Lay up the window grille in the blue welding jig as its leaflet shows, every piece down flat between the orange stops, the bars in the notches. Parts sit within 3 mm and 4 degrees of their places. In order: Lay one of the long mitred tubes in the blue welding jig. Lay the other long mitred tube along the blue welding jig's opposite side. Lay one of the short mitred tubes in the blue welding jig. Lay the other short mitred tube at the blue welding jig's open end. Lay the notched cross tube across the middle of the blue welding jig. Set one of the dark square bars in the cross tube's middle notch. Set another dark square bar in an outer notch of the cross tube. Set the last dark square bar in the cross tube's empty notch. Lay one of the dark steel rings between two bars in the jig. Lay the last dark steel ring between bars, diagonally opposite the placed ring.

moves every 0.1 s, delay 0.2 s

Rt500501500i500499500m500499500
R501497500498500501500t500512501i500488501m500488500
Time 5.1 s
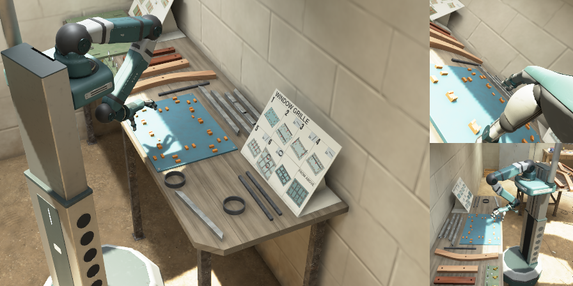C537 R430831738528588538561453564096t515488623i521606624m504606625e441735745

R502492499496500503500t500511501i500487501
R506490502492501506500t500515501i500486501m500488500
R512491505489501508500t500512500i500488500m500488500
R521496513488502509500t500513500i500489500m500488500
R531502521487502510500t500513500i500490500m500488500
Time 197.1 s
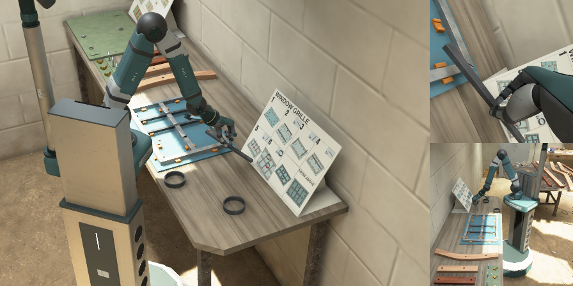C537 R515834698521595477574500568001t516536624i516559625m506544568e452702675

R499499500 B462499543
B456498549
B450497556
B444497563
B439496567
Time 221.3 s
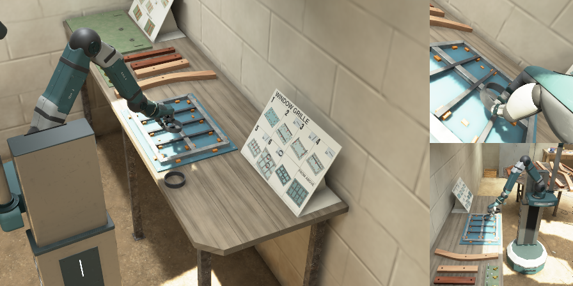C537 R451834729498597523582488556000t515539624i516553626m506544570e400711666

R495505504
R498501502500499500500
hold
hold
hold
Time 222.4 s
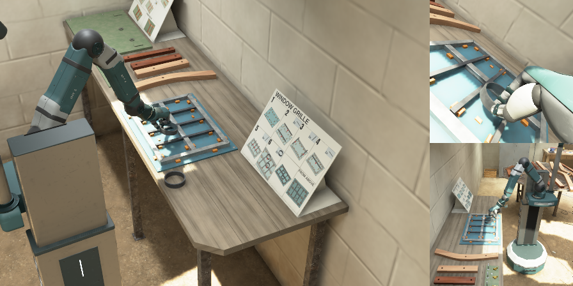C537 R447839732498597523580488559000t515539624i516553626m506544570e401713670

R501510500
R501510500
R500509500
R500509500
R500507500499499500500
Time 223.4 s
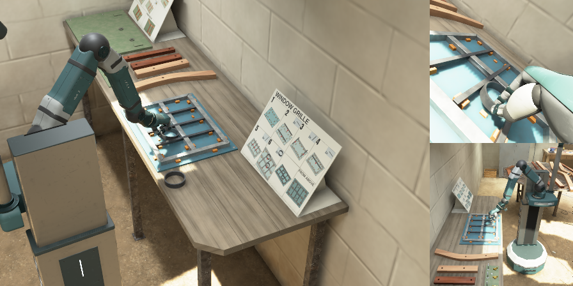C537 R448847732498598522579488560000t515539624i516553626m506544570e405719674

R501503501497499502500
R500503500497499502500
R500503500497500502500
R500503500497500502500
R500503500497500502500
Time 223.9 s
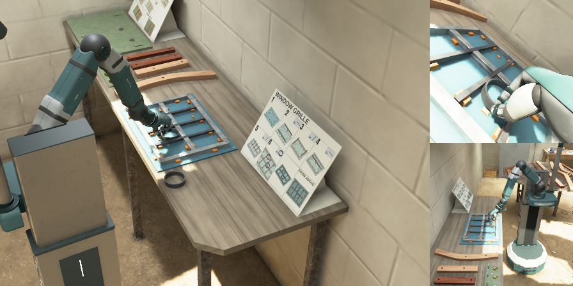C537 R448849732494599516579495561000t515539624i516552626m506544570e405720675

R500503500498500502500
R500502500
hold
hold
Rt502509497i502490496
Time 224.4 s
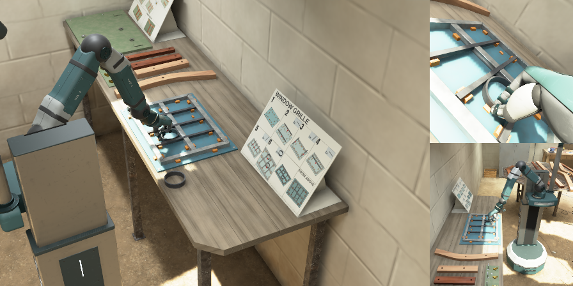C537 R448851732491599512579500561000t515539624i516552626m506544570e406720675

Rt501503499i501497499
Rt500499500i500501500
R500500500t500497500i499503500
Rt500495500i499505500
Rt500493500i499509499m500500502
Rt500495500i499507500
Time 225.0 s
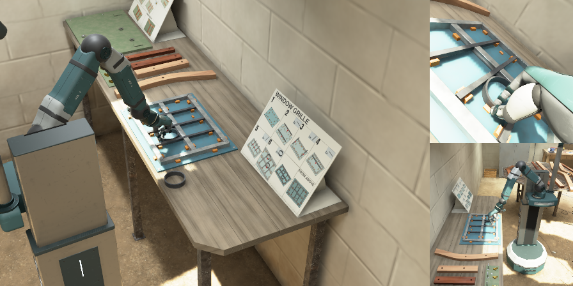C537 R448851732491599512579500561000t515537624i516554626m506544570e406720675

Rt500499500m500500502
Ri500501500m500500502
Rm500500502
hold
hold
R500492500t500498500i500502500
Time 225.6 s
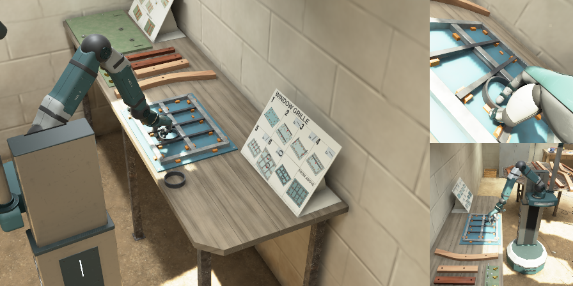C537 R448851732491599512579500561005t515533624i516561625m506544574e406720675

R501484499
R503478492500502500500
R507476482500504501500
R514480468500507501500i499501500
R519486456500510501500
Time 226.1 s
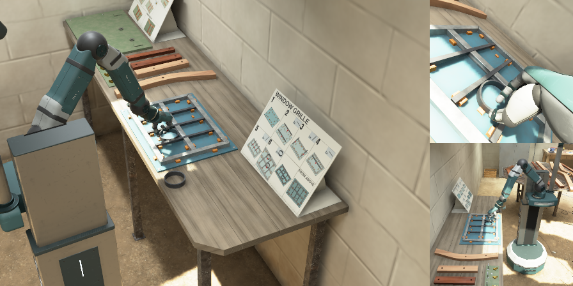C537 R449844730491599512580500560007t515531624i516562625m506544574e404717672

R522491450500512501500
R522494448500513500500
R523496446501514500500
R523497445500515500500
R524497445500515501500
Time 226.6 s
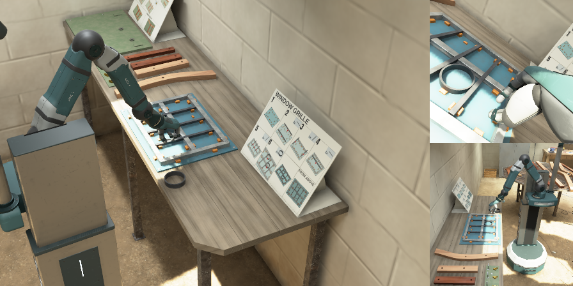C537 R459837707493599515591500542008t515531624i515563625m506544574e404709659

R523497446500514501500
R523497448500514500500
R521497451500513500500
R517498460500510500500
R512498471500507500500
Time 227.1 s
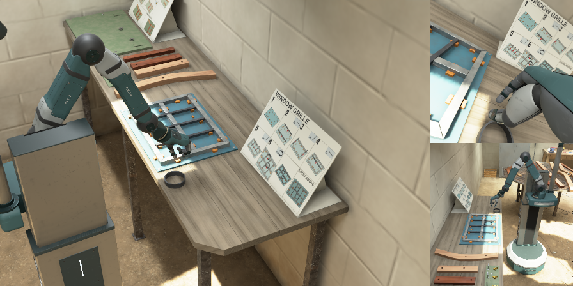C537 R470836680496598518599501517008t515531624i515563625m506544574e407706647

R507499484500504500500
R503500493
hold
hold
hold
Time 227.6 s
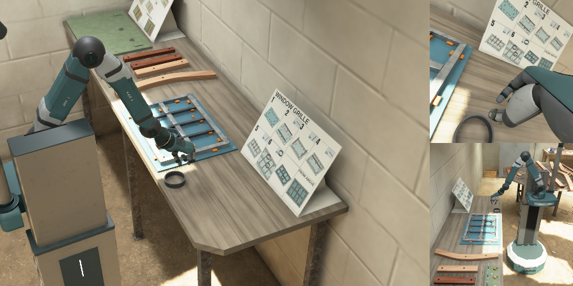C537 R474835671498598518600501508008t515531624i515563625m506544574e408706642

hold
R500511500
R499522500
R499528500
R500529500
R500524500
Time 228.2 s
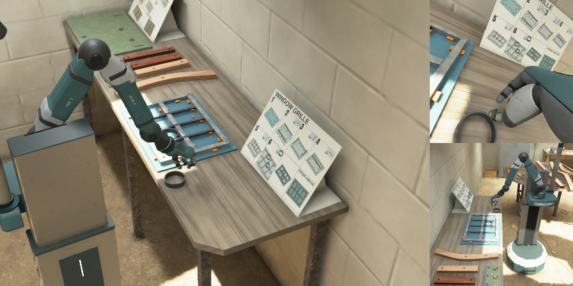C537 R474841670498598518600501508008t515531624i515563625m506544574e412709643

R500517500
R500513499
R500511499
hold
hold
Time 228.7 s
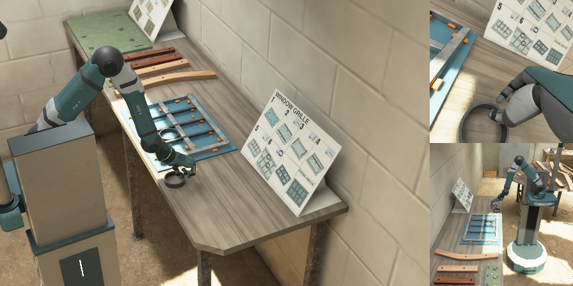C537 R474852670498598518600501508008t515531624i515563625m506544574e420716646

R499500500
hold
Rt500505500i500496500
hold
Rt500505500i501496500
